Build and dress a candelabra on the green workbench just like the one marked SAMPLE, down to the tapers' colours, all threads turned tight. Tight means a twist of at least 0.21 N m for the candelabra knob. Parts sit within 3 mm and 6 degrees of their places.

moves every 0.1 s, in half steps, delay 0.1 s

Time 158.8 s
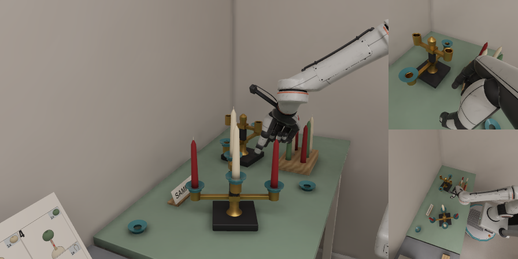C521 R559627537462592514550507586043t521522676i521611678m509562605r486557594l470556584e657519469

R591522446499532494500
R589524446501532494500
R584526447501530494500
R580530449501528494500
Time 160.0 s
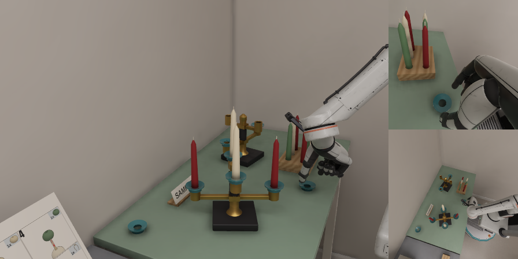C521 R595643515480593532585501552043t521522676i521611678m509562605r486557594l470556584e660518466

R499504504
R497516508
R494528511498502500500
R492534515
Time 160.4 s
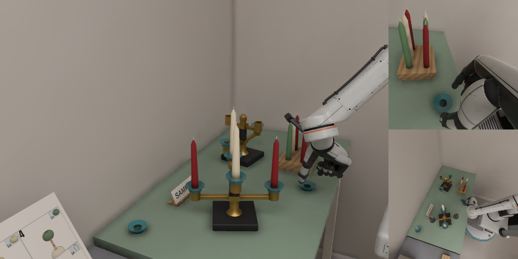C521 R595645516480593532585501552043t521522676i521611678m509562605r486557594l470556584e658518467

R492534513t501505500i500495500
R494530511t501511500i500490500
R497522508t500513500i500487500
R499510504t500501500i500497499
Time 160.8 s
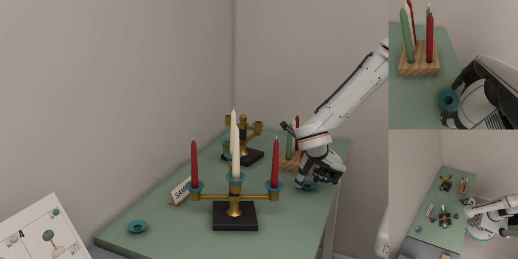C521 R593652519481593531586501551035t522527677i522606678m509562605r486557594l470556584e650520468

Rt500503499i500495498m500500499r500500499l500500499
Rt500507498i501491498m500500495r500500496l500500496
Rt500510499i501491499l501500496
R500500500t500509499i501491499m500500495r500500496l501501496
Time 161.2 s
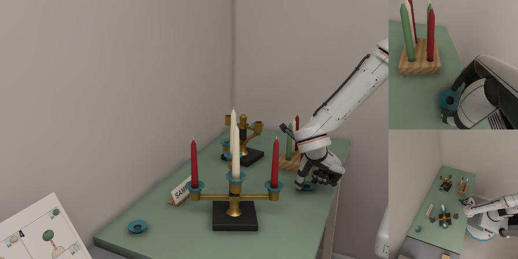C521 R593654519480593531586501551030t522530676i521602678m509562603r486557592l470556583e648520468

Rm500500496r500500496l501501496
R500494500m500500496r500501496
R500476502500498500500m500500496r500501496l500501497
R497454506m500500496r500501496l500501497
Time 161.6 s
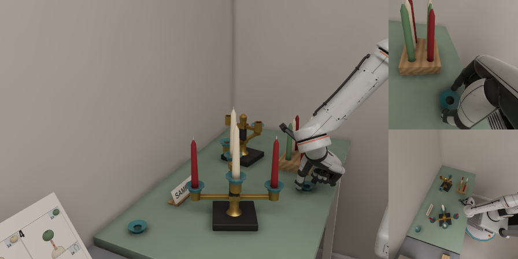C521 R593653519480593531586501551030t521531676i522602678m509562597r486557586l470557577e649520468

R488432514500496498500m500500496r500501496l500501497
R476418525m500501496r500501496l500501497
R464418537500496498500
R454422550501496496500t501509498m500502498r499502498l500501499
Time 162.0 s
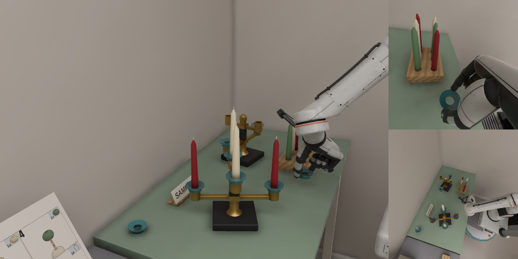C521 R590640522480593530584501554030t521531676i522601678m509562591r486559581l469558573e657518467

R449430557501494496500
R446434563500494498500
R450436566502492498500
R456436568502490498500
